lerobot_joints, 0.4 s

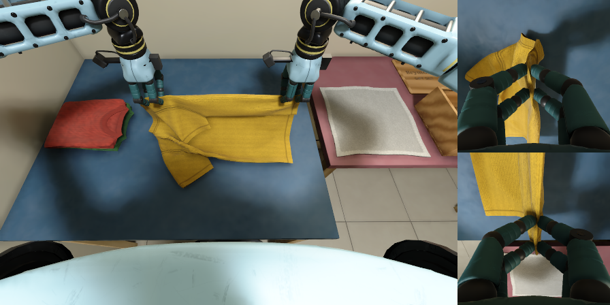R joints 90 41 -89 95 -89 92 -126, 501 -166 904, -1 0 -100, 100 0 -1, 0, tips 20 -5 131, 19 11 131, -19 10 128, -19 -6 128. L joints 104 44 -107 95 -80 83 49, 501 197 904, -1 0 -100, 100 0 -1, 0, tips 18 2 130, 19 -15 131, -19 -12 130, -19 5 130. Torso joints 627. Base. Head 0 62. Camera 119 0 1308, 47 0 -88, 0 -100 0
{"right_j1.pos": 90.3, "right_j2.pos": 40.9, "right_j3.pos": -88.7, "right_j4.pos": 94.6, "right_j5.pos": -89.4, "right_j6.pos": 91.6, "right_j7.pos": -126.3, "right_grip.pos": 0, "right_thumb_x.pos": 19.9, "right_thumb_y.pos": -4.8, "right_thumb_z.pos": 130.8, "right_index_x.pos": 18.6, "right_index_y.pos": 10.8, "right_index_z.pos": 131.2, "right_middle_x.pos": -18.6, "right_middle_y.pos": 10.0, "right_middle_z.pos": 128.0, "right_ring_x.pos": -18.6, "right_ring_y.pos": -5.8, "right_ring_z.pos": 127.6, "left_j1.pos": 104.4, "left_j2.pos": 44.1, "left_j3.pos": -106.9, "left_j4.pos": 95.4, "left_j5.pos": -80.0, "left_j6.pos": 82.6, "left_j7.pos": 49.2, "left_grip.pos": 0, "left_thumb_x.pos": 17.8, "left_thumb_y.pos": 1.8, "left_thumb_z.pos": 130.3, "left_index_x.pos": 18.6, "left_index_y.pos": -14.6, "left_index_z.pos": 130.6, "left_middle_x.pos": -18.6, "left_middle_y.pos": -11.6, "left_middle_z.pos": 129.5, "left_ring_x.pos": -18.6, "left_ring_y.pos": 4.5, "left_ring_z.pos": 129.6, "t1.pos": 627.3, "forward.pos": 0.0, "left.pos": 0.0, "turn_left.pos": 0.0, "pan.pos": -0.1, "tilt.pos": 61.7}

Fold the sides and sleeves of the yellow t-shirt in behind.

{"right_j1.pos": 86.4, "right_j2.pos": 34.8, "right_j3.pos": -90.5, "right_j4.pos": 81.9, "right_j5.pos": -92.6, "right_j6.pos": 86.8, "right_j7.pos": -132.9, "right_grip.pos": 0, "right_thumb_x.pos": 18.6, "right_thumb_y.pos": 26.8, "right_thumb_z.pos": 107.1, "right_index_x.pos": 18.6, "right_index_y.pos": -33.5, "right_index_z.pos": 92.7, "right_middle_x.pos": -18.6, "right_middle_y.pos": -26.6, "right_middle_z.pos": 100.1, "right_ring_x.pos": -18.6, "right_ring_y.pos": 29.1, "right_ring_z.pos": 98.5, "left_j1.pos": 98.3, "left_j2.pos": 37.5, "left_j3.pos": -107.8, "left_j4.pos": 82.6, "left_j5.pos": -81.6, "left_j6.pos": 78.2, "left_j7.pos": 43.5, "left_grip.pos": 0, "left_thumb_x.pos": 18.5, "left_thumb_y.pos": -27.8, "left_thumb_z.pos": 106.7, "left_index_x.pos": 18.6, "left_index_y.pos": 30.2, "left_index_z.pos": 95.7, "left_middle_x.pos": -18.6, "left_middle_y.pos": 29.4, "left_middle_z.pos": 96.6, "left_ring_x.pos": -18.6, "left_ring_y.pos": -34.2, "left_ring_z.pos": 93.7, "t1.pos": 627.3, "forward.pos": 0.0, "left.pos": 0.0, "turn_left.pos": 0.0, "pan.pos": -0.1, "tilt.pos": 61.7}
